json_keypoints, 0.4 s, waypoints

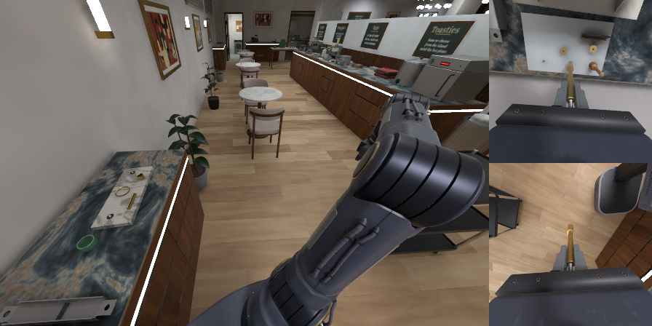R 171 -584 304, 0 0 -100, 0 100 0, 12. L 289 713 218, 0 0 -100, -88 47 0, 13. Base. Camera 44 -44 687, 65 -40 -65, -53 -85 0
{"right": {"points": [170.9, -583.8, 424.4, 171.0, -600.1, 304.4, 171.0, -567.6, 304.4]}, "left": {"points": [289.4, 712.9, 338.3, 274.8, 720.4, 218.3, 303.6, 704.9, 218.2]}, "base": [0.0, 0.0, 0.000]}

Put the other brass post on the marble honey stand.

{"right": {"points": [171.4, -582.9, 425.1, 171.5, -593.0, 305.1, 171.4, -573.0, 305.1]}, "left": {"points": [289.3, 712.9, 341.2, 280.2, 717.3, 221.2, 297.8, 707.9, 221.2]}}
